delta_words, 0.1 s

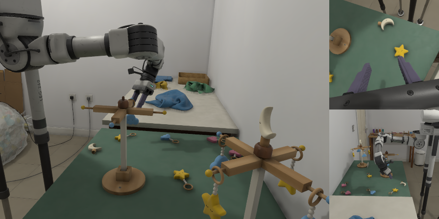R -117 293 944, -36 84 -41, -59 14 80, 58. Base. Camera 456, 1 30 95, 100 -5 0

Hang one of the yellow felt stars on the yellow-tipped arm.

R right 7 down 24 away 32 tipaway 4 ccw 5 tipleft 5 B500500500
